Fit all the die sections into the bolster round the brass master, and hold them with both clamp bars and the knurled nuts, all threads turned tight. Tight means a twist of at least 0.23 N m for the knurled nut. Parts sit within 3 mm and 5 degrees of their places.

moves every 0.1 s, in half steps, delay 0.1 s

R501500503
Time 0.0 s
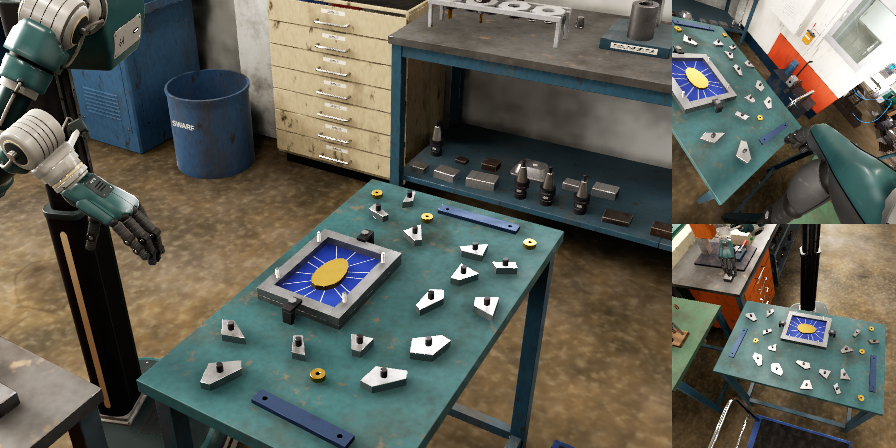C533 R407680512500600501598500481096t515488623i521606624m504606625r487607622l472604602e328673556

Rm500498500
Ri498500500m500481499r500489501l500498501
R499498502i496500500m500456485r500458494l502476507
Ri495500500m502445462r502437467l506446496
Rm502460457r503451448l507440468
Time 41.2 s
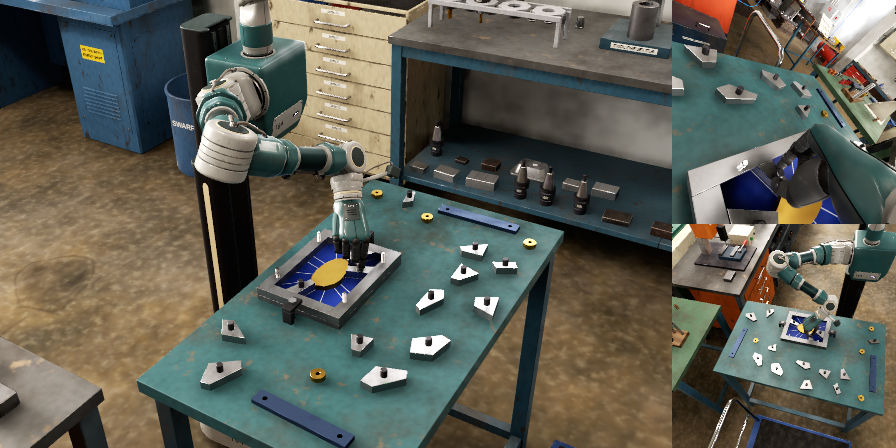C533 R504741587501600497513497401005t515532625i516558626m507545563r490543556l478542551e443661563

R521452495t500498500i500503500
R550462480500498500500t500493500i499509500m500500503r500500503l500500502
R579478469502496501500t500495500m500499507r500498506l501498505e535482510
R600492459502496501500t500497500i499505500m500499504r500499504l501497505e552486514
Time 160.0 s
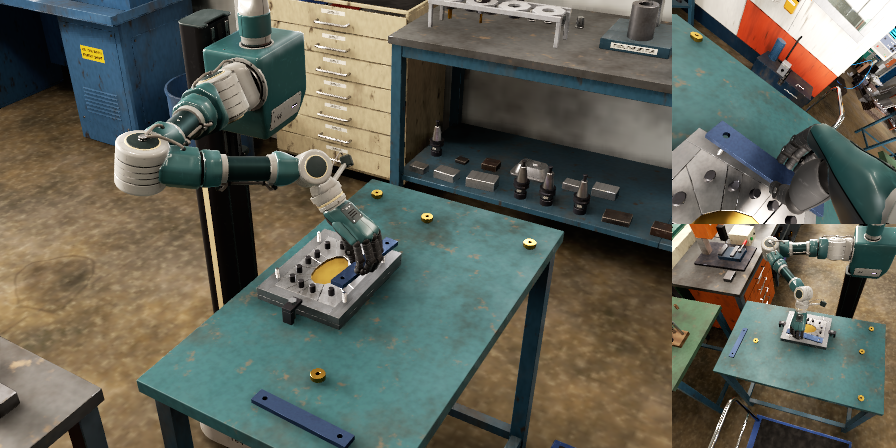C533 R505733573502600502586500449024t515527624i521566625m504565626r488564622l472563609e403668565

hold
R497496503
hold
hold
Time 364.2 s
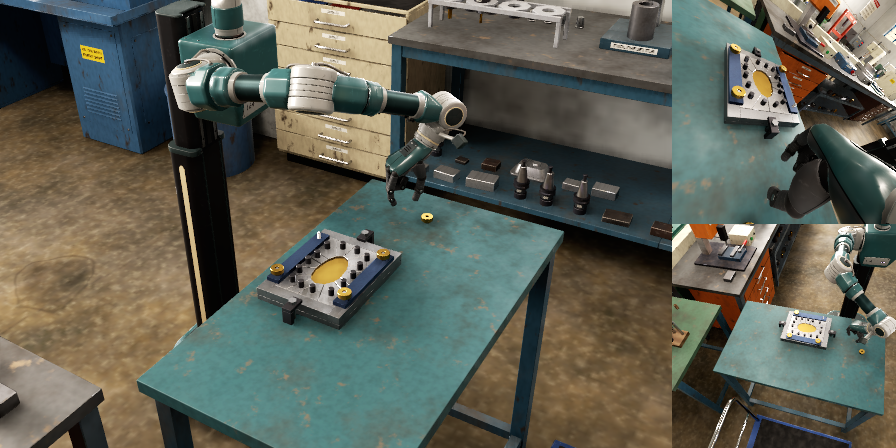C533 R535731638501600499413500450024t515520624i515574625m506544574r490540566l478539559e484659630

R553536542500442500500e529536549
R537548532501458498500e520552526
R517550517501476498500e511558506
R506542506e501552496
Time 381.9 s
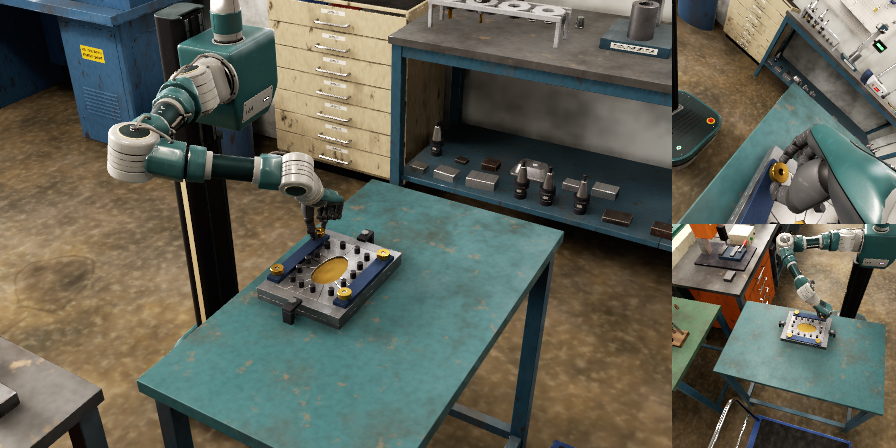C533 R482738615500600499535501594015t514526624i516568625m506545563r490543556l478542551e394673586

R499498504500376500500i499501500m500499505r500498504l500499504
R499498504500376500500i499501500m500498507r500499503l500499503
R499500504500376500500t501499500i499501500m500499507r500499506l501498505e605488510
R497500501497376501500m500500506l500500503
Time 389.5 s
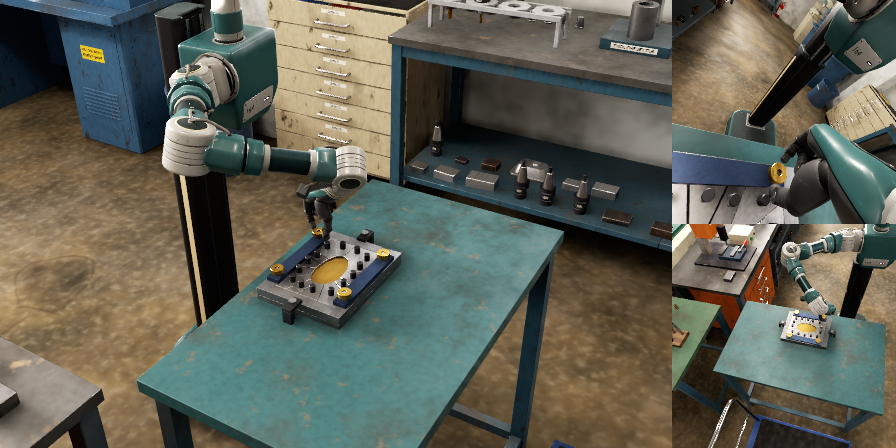C533 R482738615501600500433501575019t514523624i515571625m507543571r490540561l478539555e422670586

R497500501498376499500r500500504e564488517
R497500503496376499500l500500502e555464520
R499500502496376499500
R499500502496376499500e526456516
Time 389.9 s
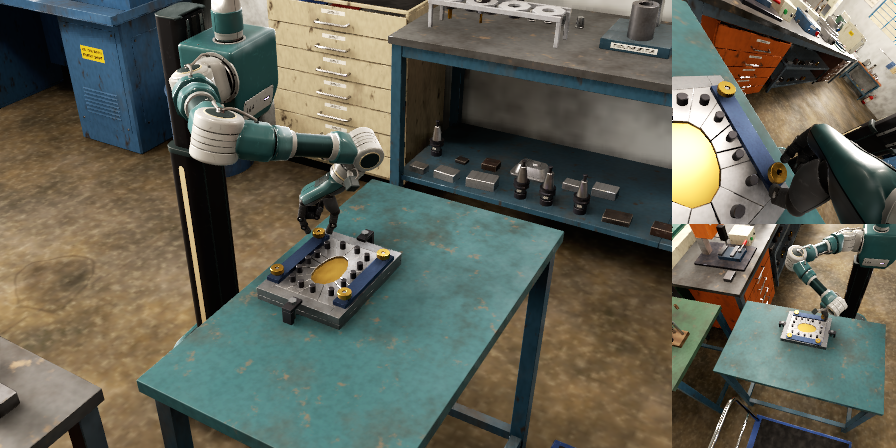C533 R482738615501600500400501497019t514523624i515571626m507543574r490540566l478539559e435666589

R497500501497378501500e512454513
R498498499498378499500
R500498500498376499500
R498498499498376499500
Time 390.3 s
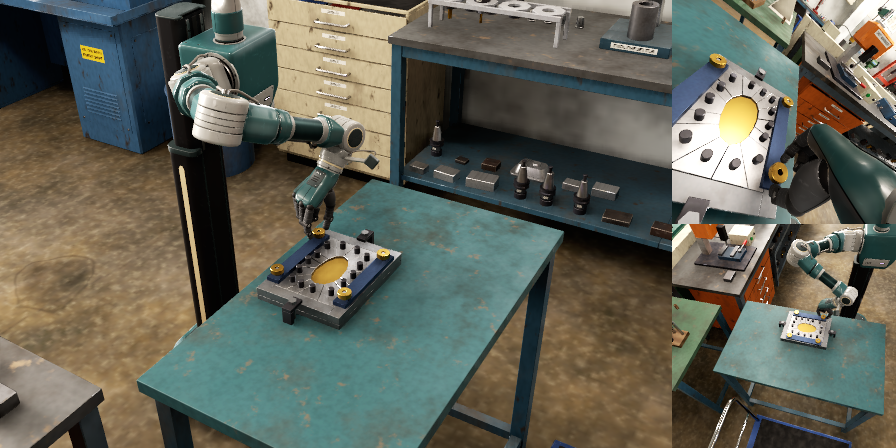C533 R482738614501600500439501421019t514523624i515571626m507543574r490540566l478539559e437658591

R499498502498378499500
R499500504500378500500e392522474
R499500504500378500500e359546473
R499498502501380498500
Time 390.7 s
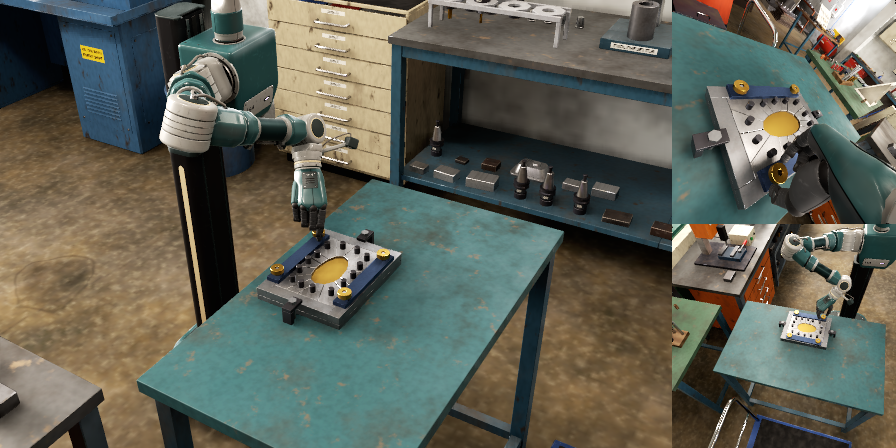C533 R482738615500600500522500402019t514523624i515571626m507543574r490540566l478539560e423659587

R500498500499386497500
R502498501499392497500
R501502503501402498500
R502502501501412496500
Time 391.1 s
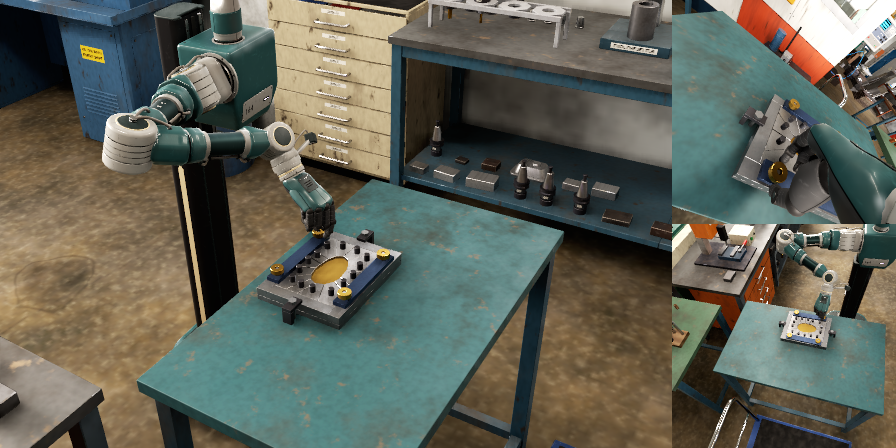C533 R482738615500600499585500447019t514523624i515571626m507543574r490540566l478539560e393668587

R500502500501422496500
R500500500501450498500
hold
R501500503503498499500
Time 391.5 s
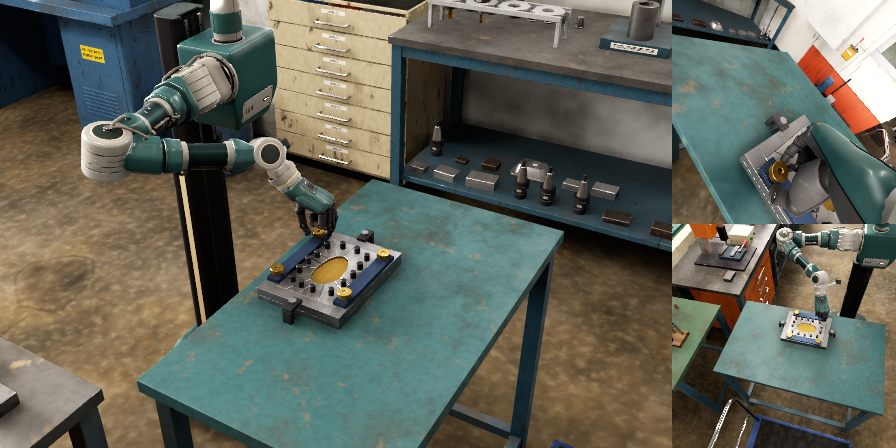C533 R482738615500600499599500490019t514523624i515571626m507543574r490540566l478539560e380674590

hold
hold
Rt500502501i500496500
R499498502500504500500t500504501i500493500
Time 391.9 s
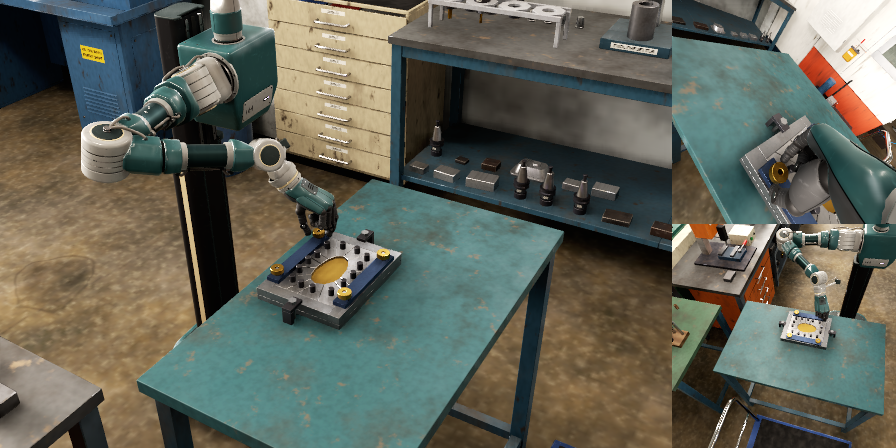C533 R482739615501600500599499489019t514523624i515571626m507543574r490540566l478539560e380674590

R499498502500512500500t500504500
R499498502500526500500t501506500i501493500e505504498
R497500503499554502500t500506500i500498500
R497500503499580502500t501505499i501493498
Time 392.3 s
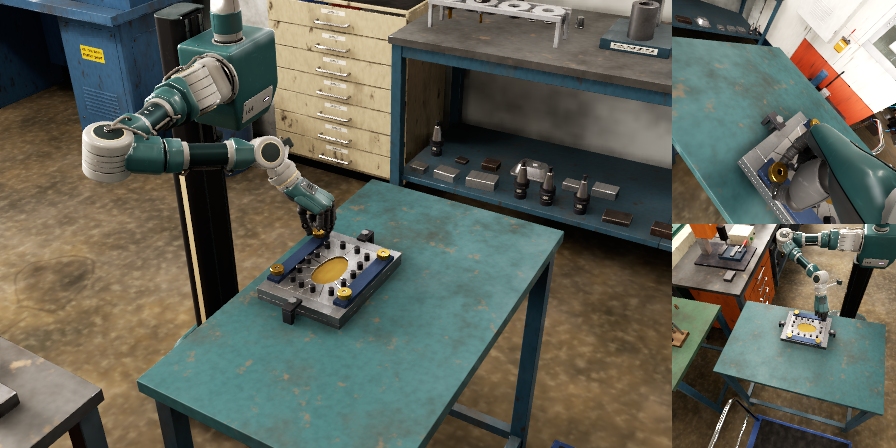C533 R482738614501600500597499476012t515527625i515565626m507543574r490540566l478539560e381674590

R499500504497596501500t501510497i502486496m500500498r500500498l501500498e587492476
R499500504498606499500t502515495i503479493m500500497r500500497
R499500504500616500500t502517494m500500497l501500497
R499498504500622500500m500500497r500500497
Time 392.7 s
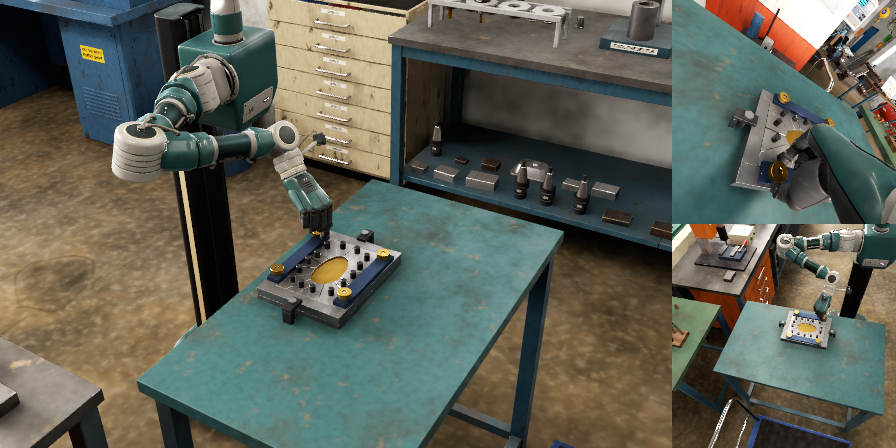C533 R481739615501600500560500420010t514528624i515564626m507544572r490540564l479539558e397673586

R501498504499624502500i503482494m500500497r500500497l501500498e640488506
R500498506499622502500t503518495i503483494m500500497l501500498e627458518
R500498506499622502500m500500497r500500497l500500498e613438530
R501498504499624502500e580460525
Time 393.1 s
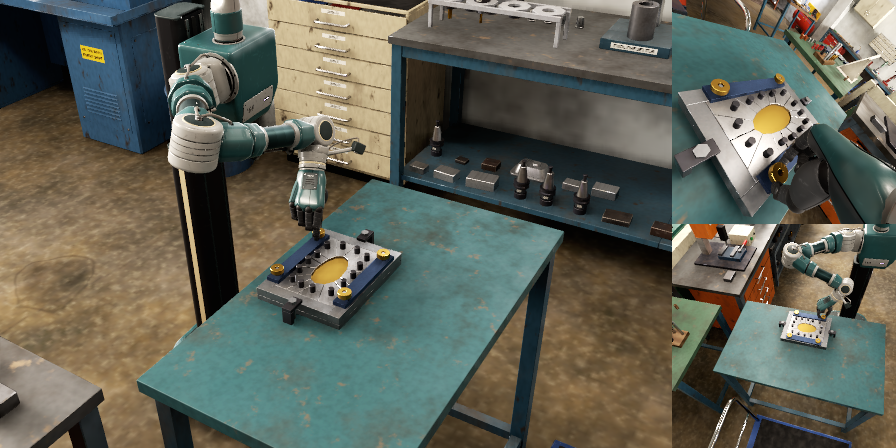C533 R481739614502600500478500402011t513528624i515563626m507544568r490540561l479539555e425669586

R501498504501626503500t505517495m500500497r500501497l500500498
R501498503502626501500
R501498503502626501500m500500497r500501498l500501498
R503498503502624501500
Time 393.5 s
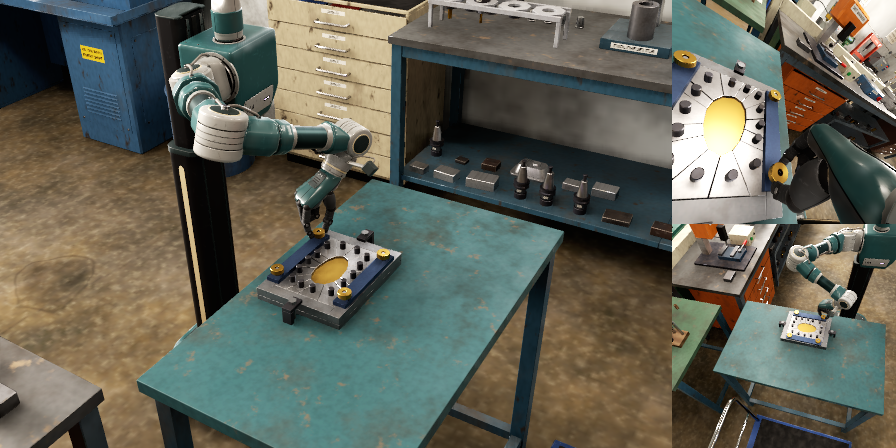C533 R481739615501600498406500465011t513528624i516563626m507544564r490541557l479540552e437667590

R502498501503624499500e476514491
R502498501501626498500m499501499r500501499l500501499
R502498501501626498500
R502498501503626499500
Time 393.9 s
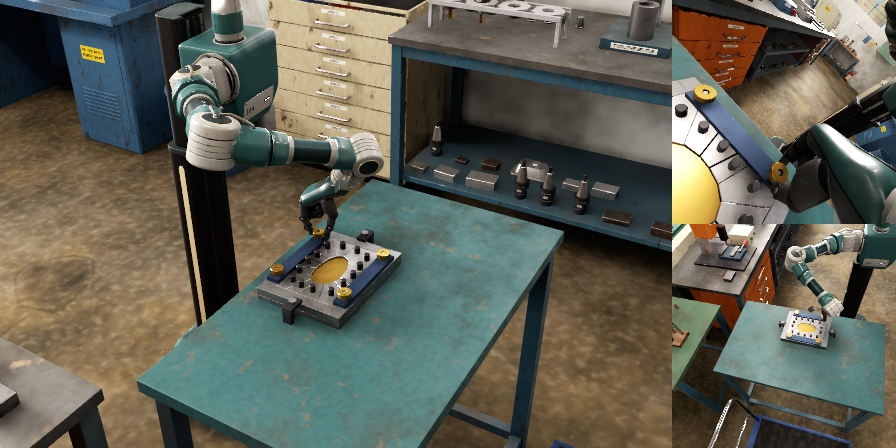C533 R482739615500600498408501539011t514528624i515563626m506545563r490541556l478541551e433669588

R501498498503626499500r499502499l500501500e412510483
R501498498501626498500
R500498500501626498500
R498498499501626498500
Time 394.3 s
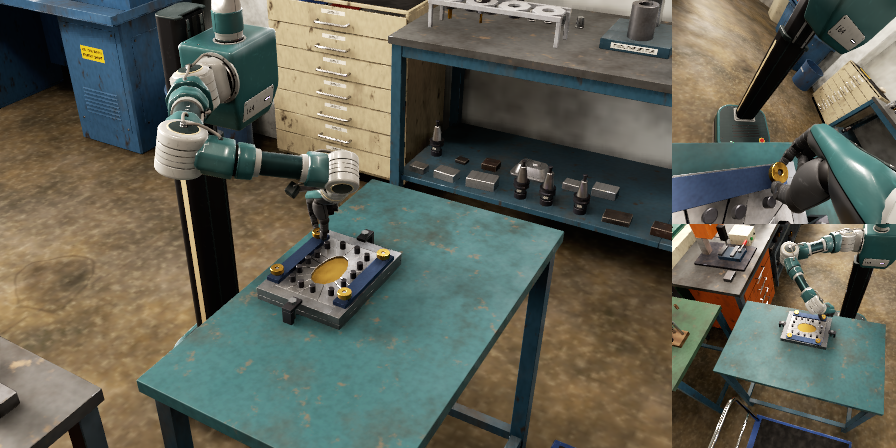C533 R482739615499600498471502596011t513528624i515563626m506545562r489543556l478542551e418671585

R498498499501624498500
R498498499501622498500t506517495
R498498499501616498500
R496496501501604496500
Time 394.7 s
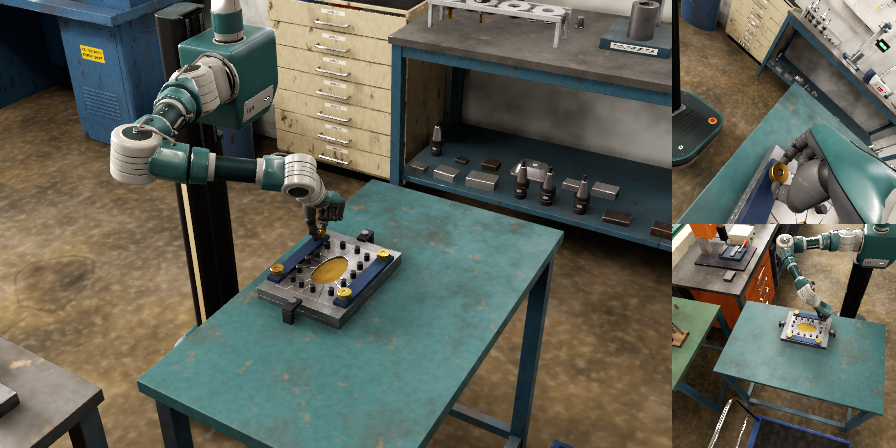C533 R482739615499600499561501579011t513529624i515564626m506545562r489543556l478542551e391674587

R497496501499592496500
R497496501499576497500
R499496504501544498500
R499496504501516498500
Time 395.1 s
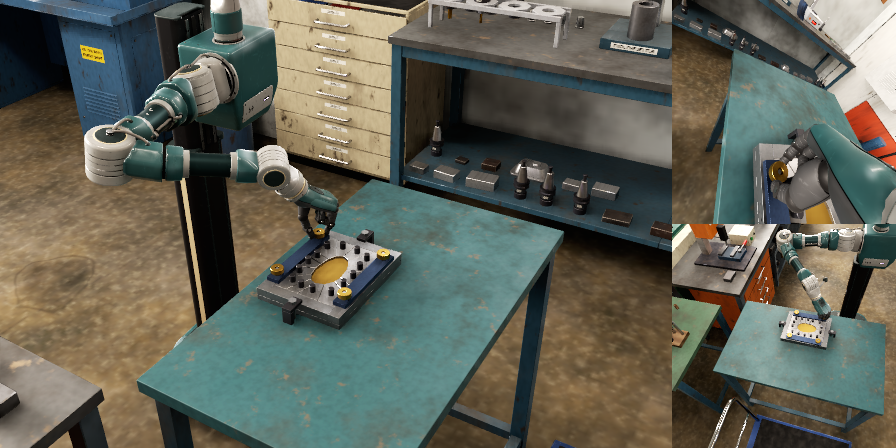C533 R482739615500600500591500541011t514529624i515564626m506545562r489543556l478542551e382676589

hold
hold
R499496504501488498500t504510498i502488497
R499494504501472498500t501502499i500497499
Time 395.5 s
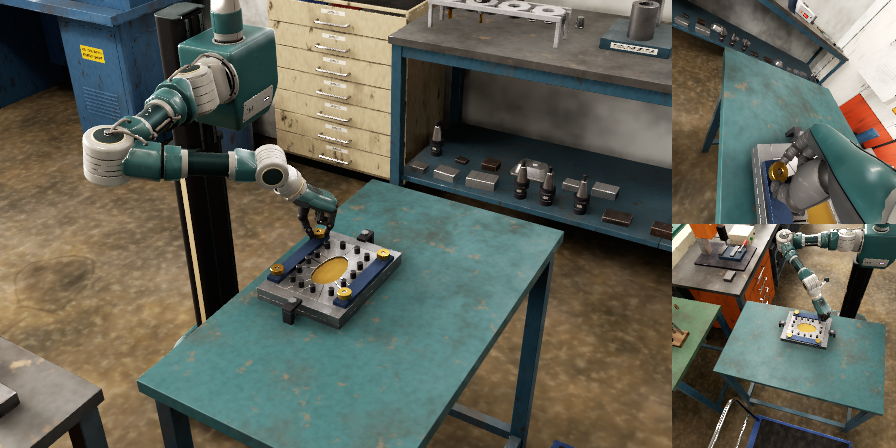C533 R482739615500600500592500539011t514529624i515564626m506545562r489543556l478542551e381676590

R499494504500446500500t500499500i500501500e528490493
R498492506500424500500t499499500i500501500
R501492503500406500500t499498500i500501500
R501496503501392498500t499498500i500501500e587484482
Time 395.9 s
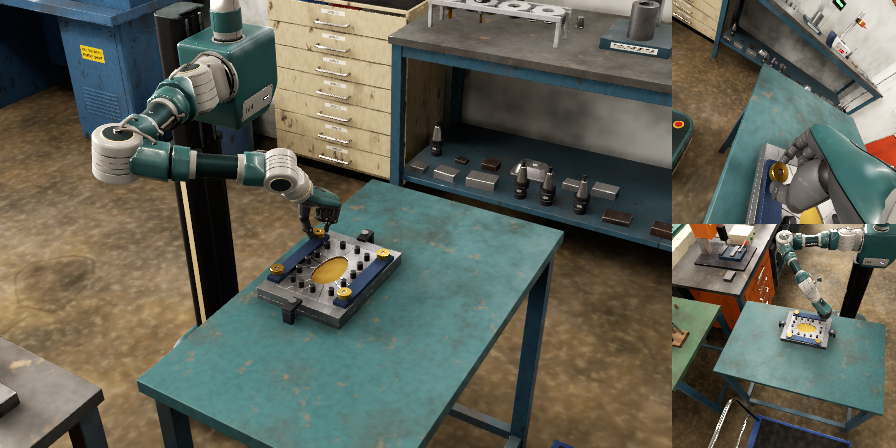C533 R482738615500600499562501579015t515527624i515568626m506545562r489543556l478542551e389674587

R503498503501382498500t500495500i501504499m500500502r500499502l500499501
R501498503501378498500t500497500i500503499m500497504r501496504l501498505
R501498504500378500500m500498508r500499505l501499503e616490497
R499498504498378499500m500499507r500499503l501499505
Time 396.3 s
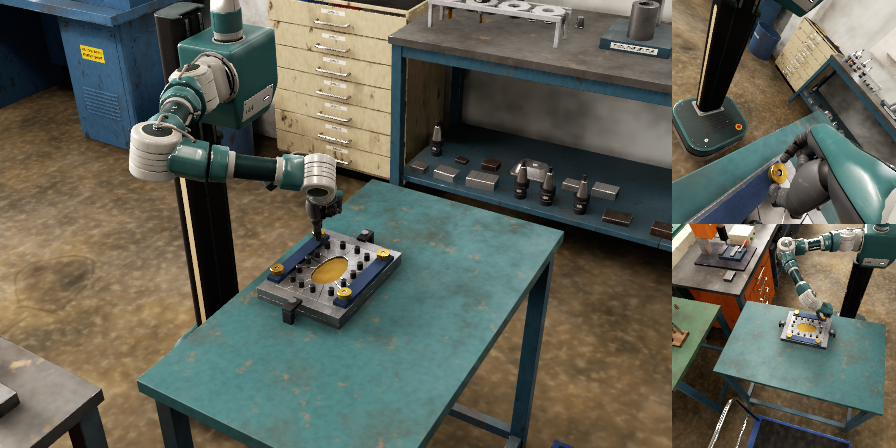C533 R482738615501600500492500600019t515523624i515571625m506543566r490541559l478540554e405672585

R499498504498376499500m500501506r500501504l501499504
R497500501497376501500e595490515
R499500502497376501500r500501503l500499502
R499498502497376501500i500499500m500501502r500500502e568482518
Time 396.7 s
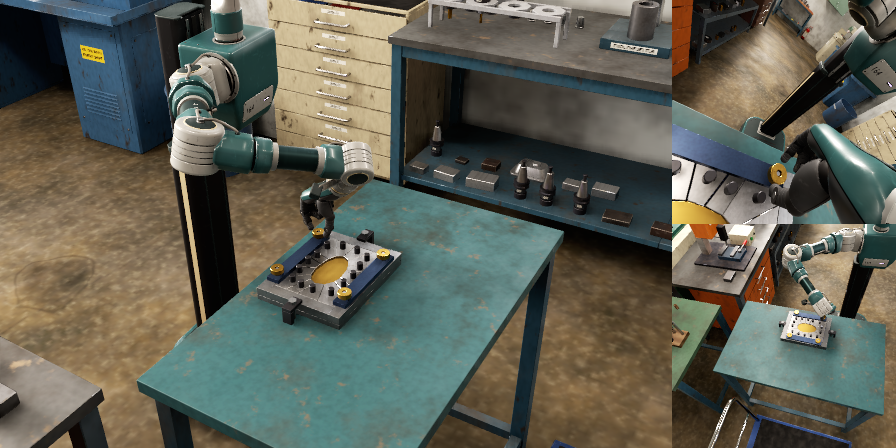C533 R482738615501600500413501549019t515523624i515572625m506543573r490541564l479539559e430669587

R499498502498376499500l500500501e555466520
R497498501498378499500m500500501r500499501
R497498501498378499500r500499501e519472511
R497500501498378499500
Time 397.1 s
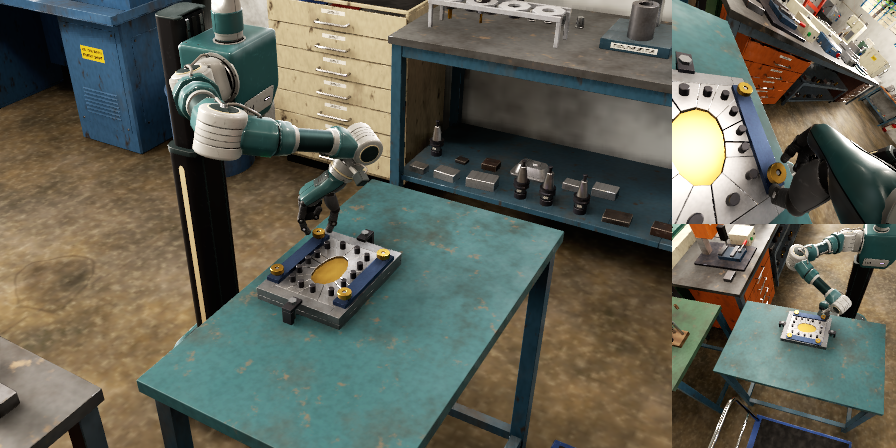C533 R481738615501600500403501475019t515523624i515571625m506543574r490541565l478539559e437665590

R500500500498376499500
R500500500498376499500e469482493
R499498502499378497500
R499498502500378500500
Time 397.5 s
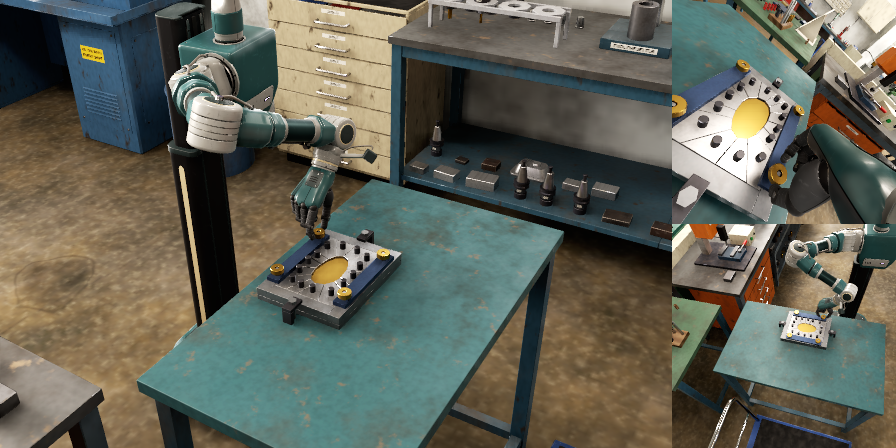C533 R482738614501600500458500409019t515523624i515571625m506543574r490540566l478539559e434661590

R499500502500378500500
R499500502500378500500e367530480
R499498502501380498500
R499500502501384498500
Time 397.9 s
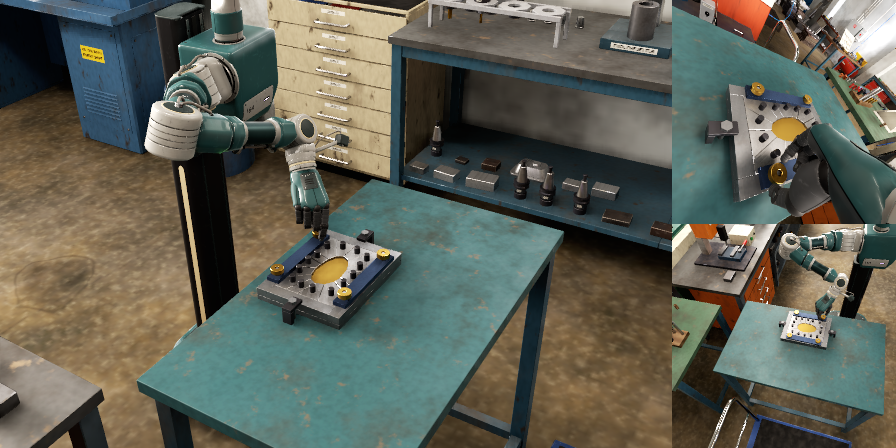C533 R482738615500600500542500409019t515523624i515571625m506543574r490540566l478539559e415662586

R499500502499392496500
R501502503499402497500
R502502501501410498500
R502504501503422499500
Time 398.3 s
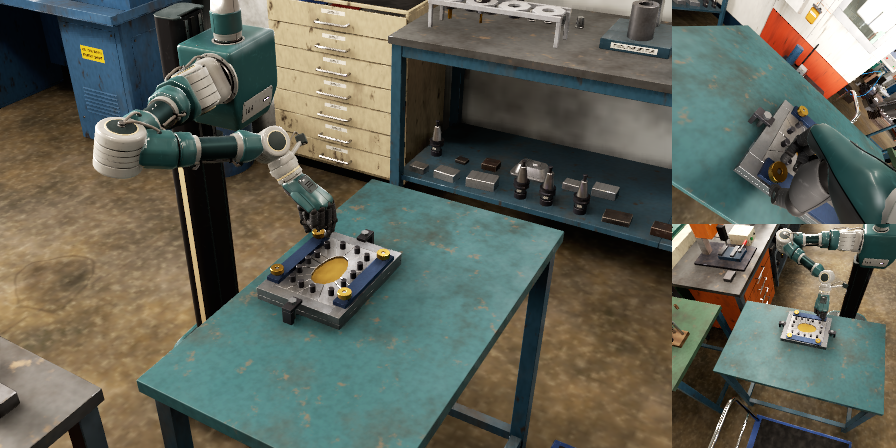C533 R482738615500600499592500462019t515523624i515571625m506543574r490540566l478539559e388671588

R503500499503452497500
hold
R499498502501498498500
hold
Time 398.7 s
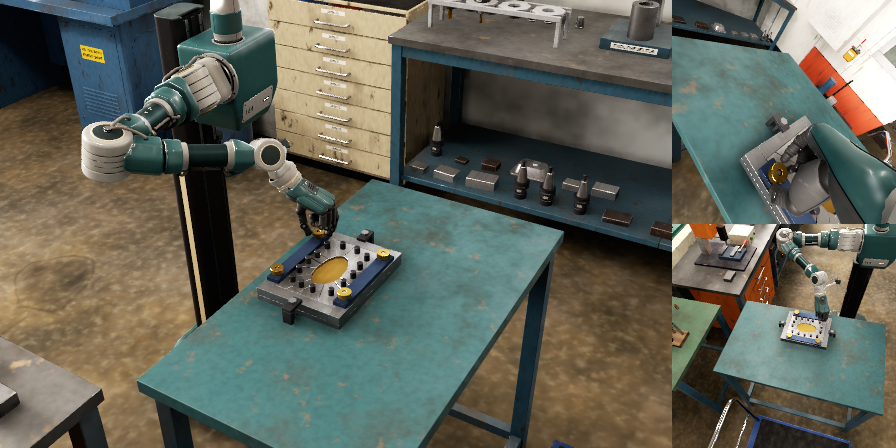C533 R482739615501600500599499490019t515523624i515571625m506543574r490540566l478539559e380675590

hold
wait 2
Rt500504500i500496500
R499500504500502500500
R499500502500512500500i500496500
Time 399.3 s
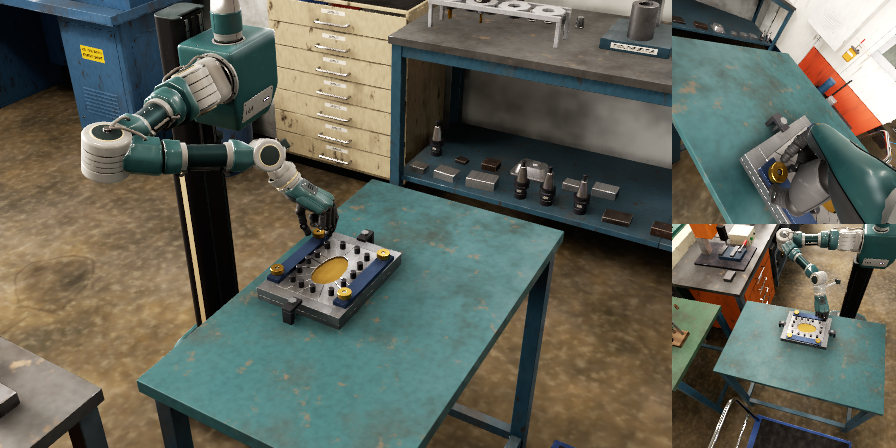C533 R482739615501600500599499489018t515524624i515570625m506543574r490540566l478539559e380675590

R499500502500528500500t500503500i500496500
R499500504499554502500t500503500i500496500
R499500504499578502500t500498500i500495500
R499500504500594500500t501503500i501495499e580494478
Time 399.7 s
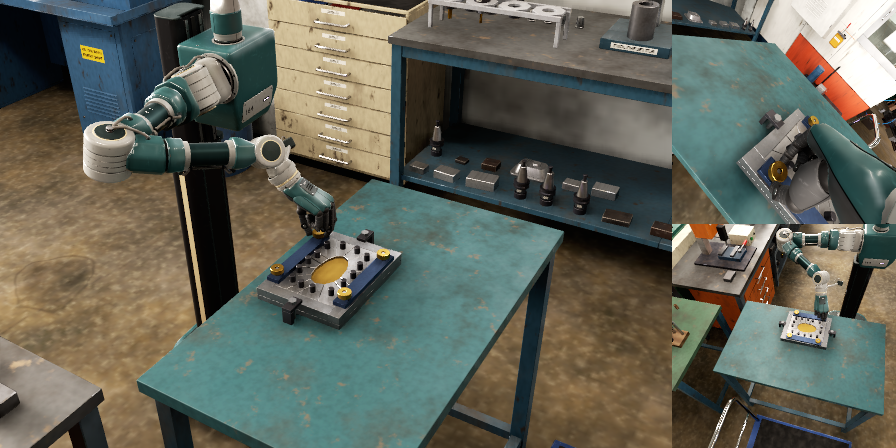C533 R481739614500600500595500470012t514528624i515567626m506543574r490540566l478539559e383674589

R499500504500606500500t501508498i501491497m500500497r500500498l501500498
R498500506500614500500t502514497i502487496r500500497
R501498504497618501500m500500497r500500497l501500497
R501498504497618501500t503513497i501487497m500500497r500500497e638492507
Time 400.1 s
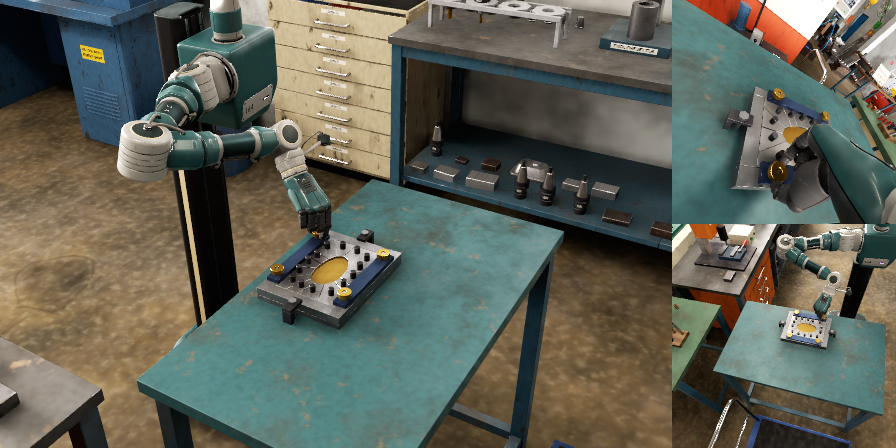C533 R481739615501600501552500414010t513528624i515564625m506543572r490540564l479539558e404672585

R502498507499616502500m500500497r500500497l501500497e622470516
R502498505499616502500t505513496m500500497r500500497e609446527
R502498505499618502500i502488496m500500497r500500497l500500498e586448527
R503498503499618502500t505513497m500500497r500501497l500500498e563460525
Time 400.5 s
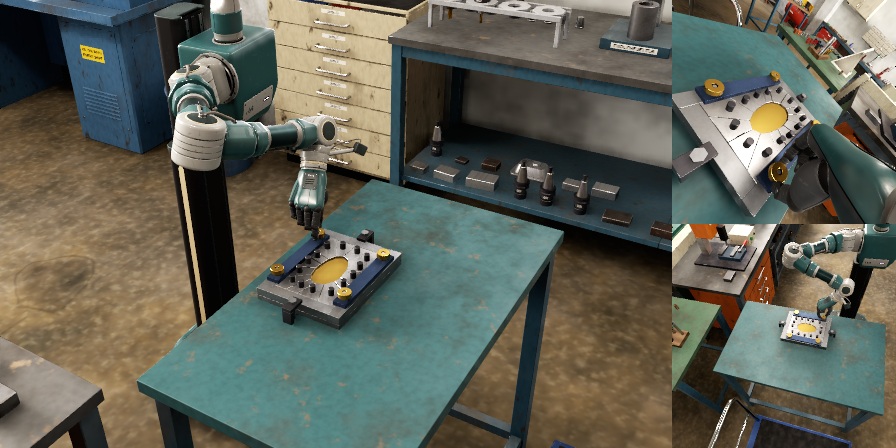C533 R481739615502600500463500407010t512529624i515564626m506544568r490540560l479539554e433664589

R503498503502618501500e537480515
R504498501502618501500m500500497l500501498
R504498501502618501500m500501498r499501498
R502498501502618501500e484516492
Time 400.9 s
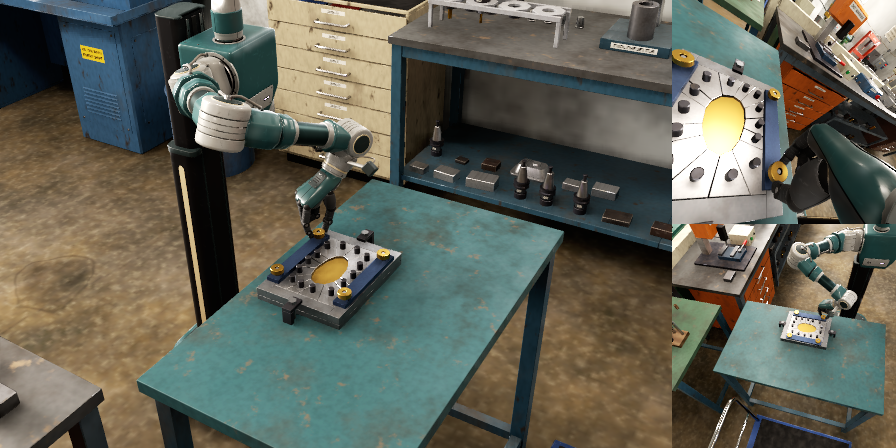C533 R481739615501600499411500455010t513529624i515564625m506544565r490541558l479540552e439662591

R502498501501618498500
R502498501501618498500m500501499r500502499l500501499
R500498500503620499500
R500498500503620499500
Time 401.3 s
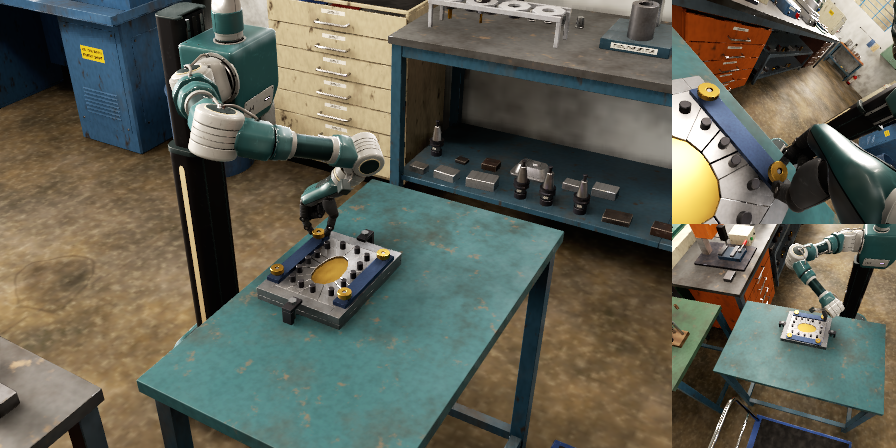C533 R482739615500600498406501535010t513529624i515564625m506545563r490542556l478541551e434665589

R498498499502618501500
R498498499500618500500
R498498499501618498500t506513496l500501500
R497498501501618498500
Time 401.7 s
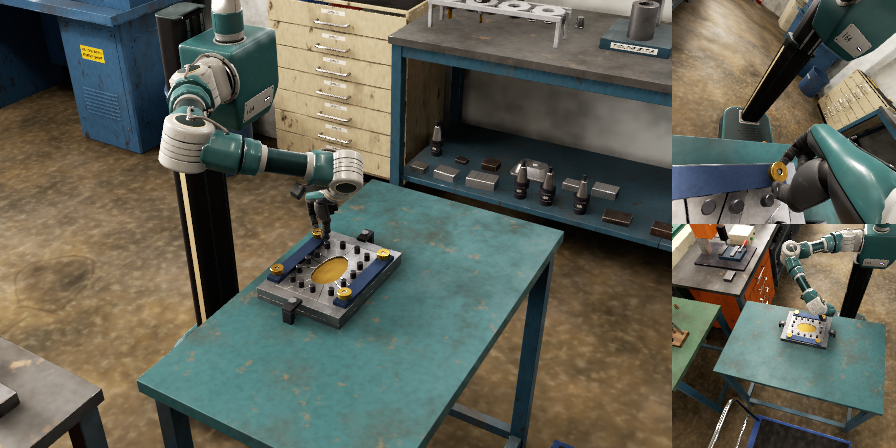C533 R482740615499600498463501593011t513529624i515564625m507545562r490543556l478541551e418669585

R497498501501618498500
R497498501503594499500
R497496503503550497500e449500507
R496498505501516498500
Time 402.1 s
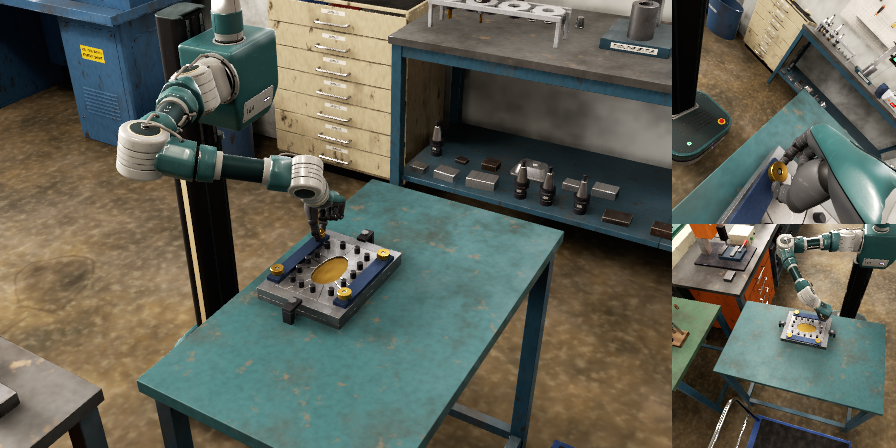C533 R482740615499600499538501593011t513529624i515564625m507545562r490543556l478542551e398672586

R498498506
hold
hold
R497498503501518498500
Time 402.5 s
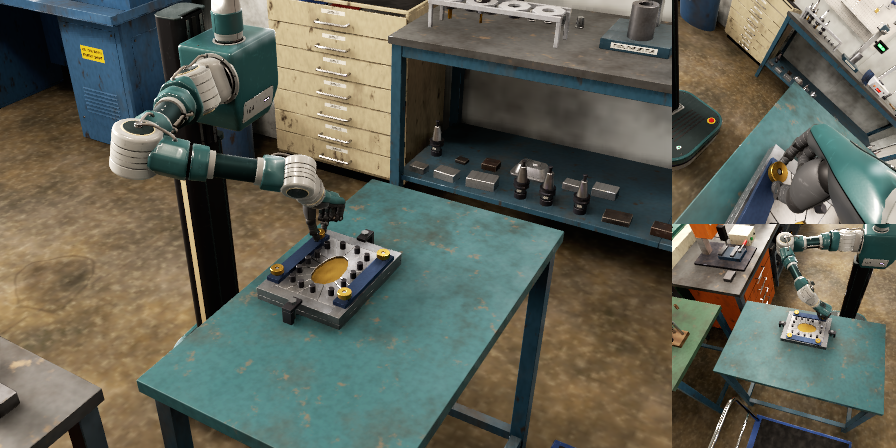C533 R482740615500600499544501590011t513529624i515564625m507545562r490543556l478542551e396671586

R495498502500538500500
R495496502500564500500
R495498502500578500500
R496498505501560498500t507513497
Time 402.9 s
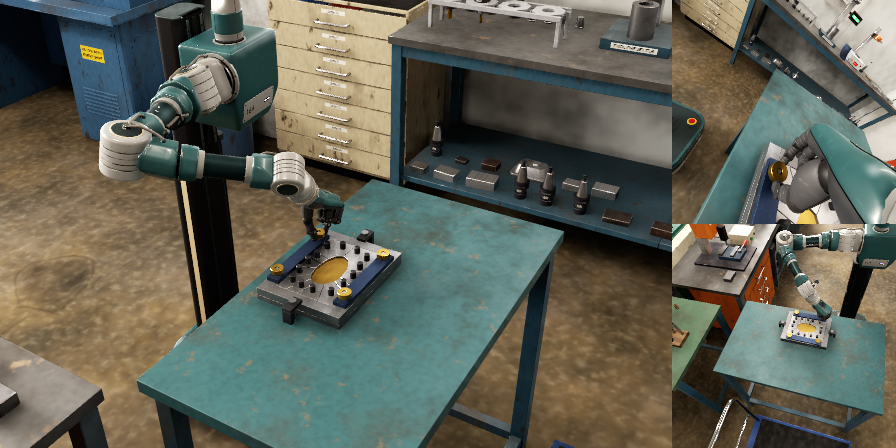C533 R482739614499600499570501572011t513529624i515564625m507545562r490543556l478542551e390672587

hold
hold
hold
R498496506501490498500t508510498i501490498
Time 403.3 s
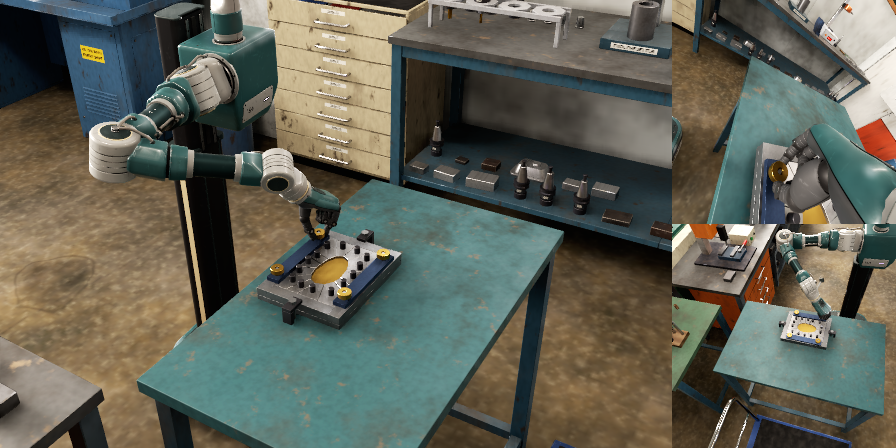C533 R482739614500600500582500557011t512529624i515565625m507545562r490543556l478542551e384674589

R498494506501474498500t503504499i500496499
R499492504500440500500t500499500i500501500
R498492506500410500500
R501492504500390500500t499498500i501500500
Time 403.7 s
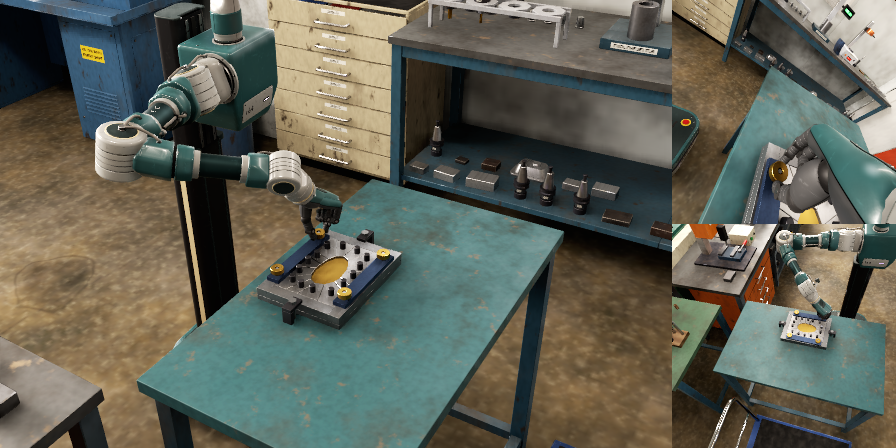C533 R482739614500600499562501578013t512528624i515568626m507545562r490543556l478542551e388673588

R501496503501382498500t500498500i501501500
R501498503501380498500t500496500i500503500
R501498504500380500500t500497500
R501498504500380500500m500499502r500499501l500499501
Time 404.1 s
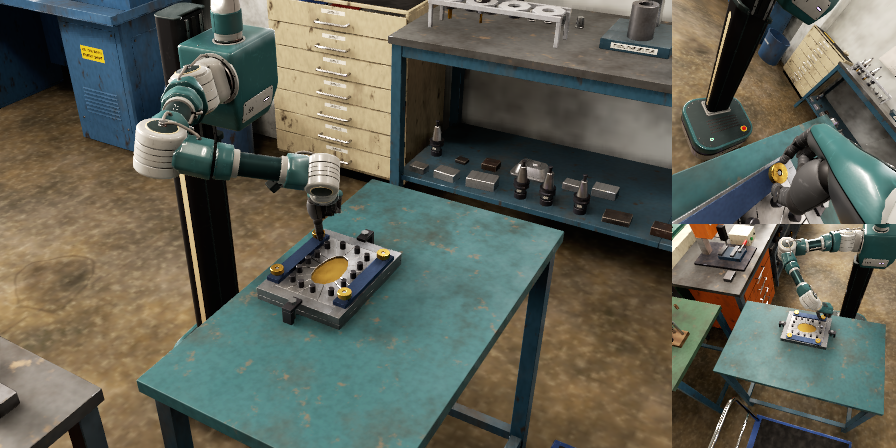C533 R482738615501600499485501599017t512525624i515569626m507545562r490543556l478542551e408670585

R501498504500378500500t502499500m500499506r500499502l501497503e602484513
R499498502500378500500r500498506l501498506
R499498502497380501500t503499501m500500506r500499504l501499504e576480519
R497500503497380501500m500500505r500499507
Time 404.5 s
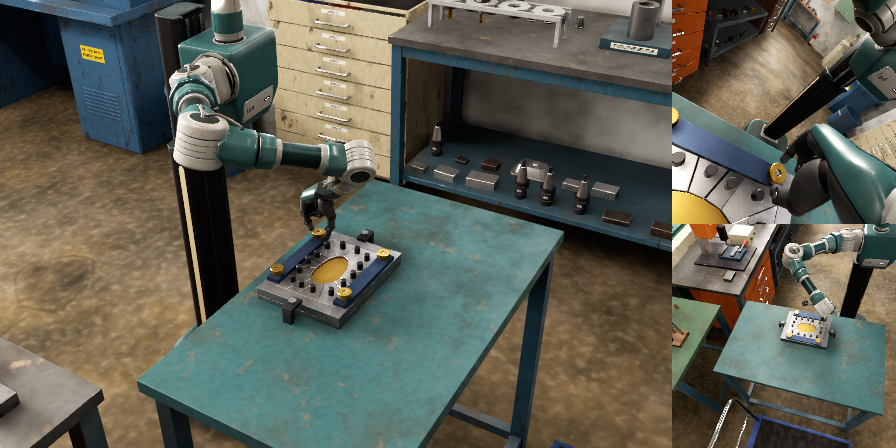C533 R482738615501600500415501553019t513524624i515570626m507544568r490541560l478540555e427668587

R497500501498380499500m500500505r500499505l500500502
R499502502500380500500m500499503r500499503e533476514
R499506502498382499500m500500502r500500502
R501504503498418499500r500500501l501500502
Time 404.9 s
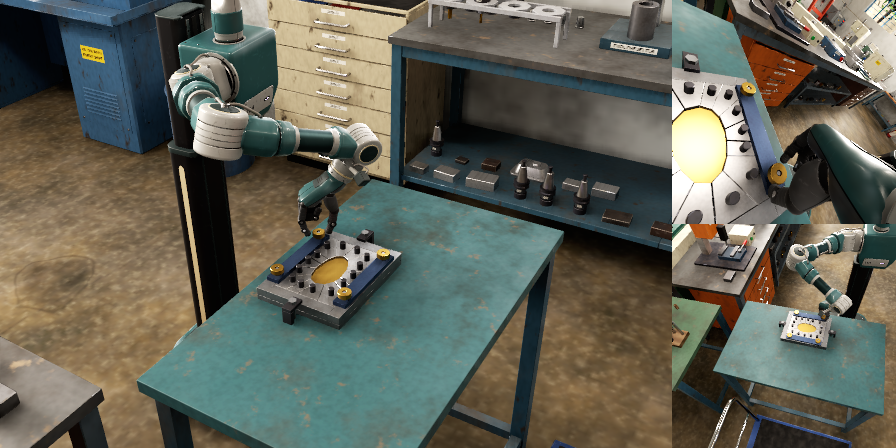C533 R481739615500600500404500471019t515523625i515570626m507543573r490540565l478540557e437665590

R499502502500464500500
hold
hold
R499500504498500499500t500503500i500497500
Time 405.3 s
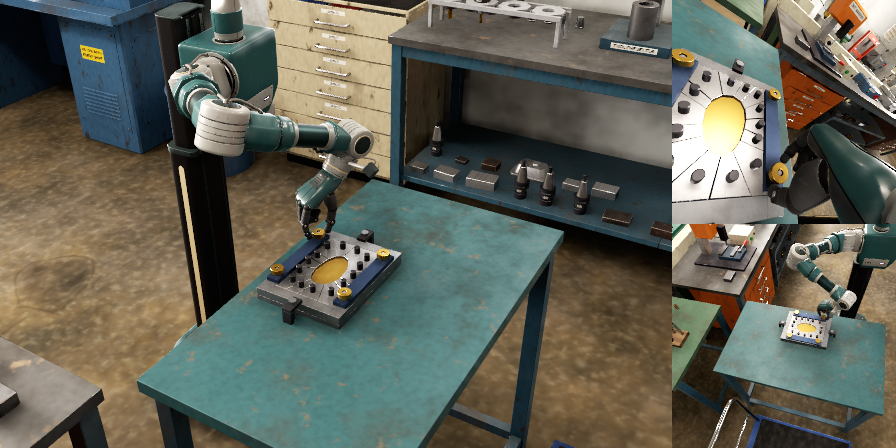C533 R482739614501600500415500447019t515523625i515570626m507544574r490540566l479539559e438663591

R499498504t500506500i500494500
Rt500506500i500494500
Rt500506500i500494500
Rt500502499i500497499
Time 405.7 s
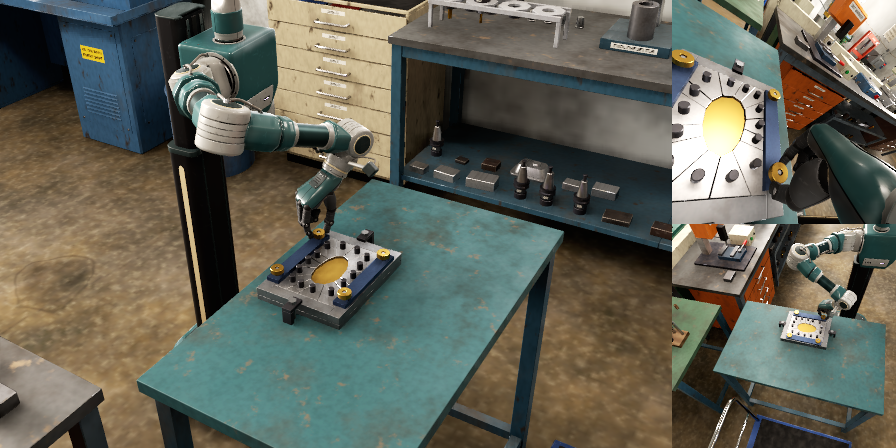C533 R482739615501600499415500447013t515527625i515565626m507544574r490540566l479539559e438663591

R499500502500502500500t501516495i502485495m500500499r500500499l500500499
R499500502500510500500t503529489i505472488m500500497r500500497l500500497
R499498502500520500500t504538483i507464482e500500500
R500498500500530500500m500500497r500500497l501500498
R501498498500536500500t505537483m500500497r500500497l501501498
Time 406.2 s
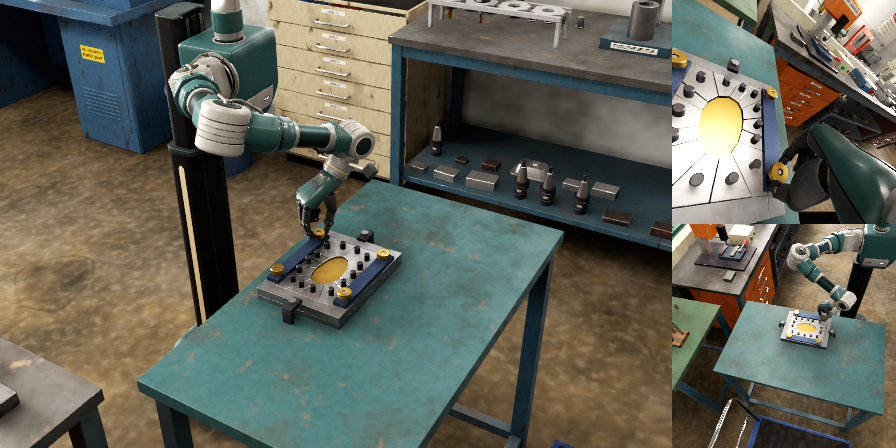C533 R481739615501600499412500453010t515529624i517563625m507544572r490540564l479540557e438663591

R500498500500538500500m500500497l501501498
R500498500498538499500t509536483m500500497r500500497l500500498
R499498502498536499500m500500497r500500497l500500498
R499498502500530500500t513536483m500500497l500500498
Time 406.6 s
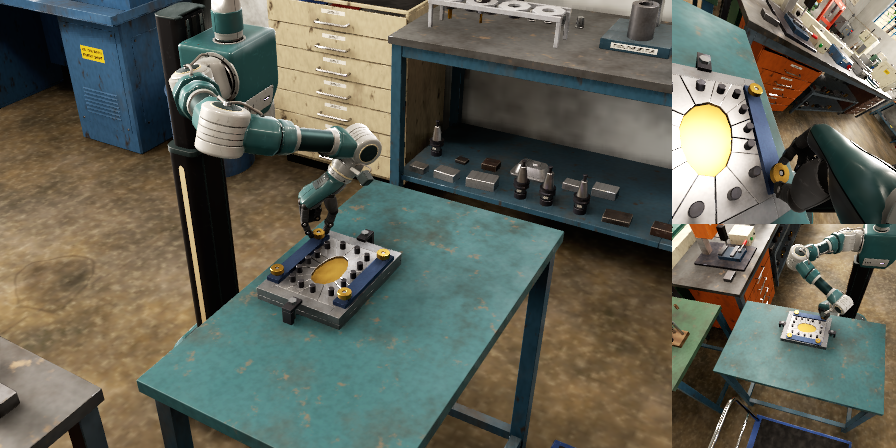C533 R482739614500600499403500477009t509530624i516563625m507544568r490540561l479540554e438664590

R499498502500518500500m500500497r500501497l500501498
hold
Rt516536484m500501498l500501499
Rr499501499l500501499
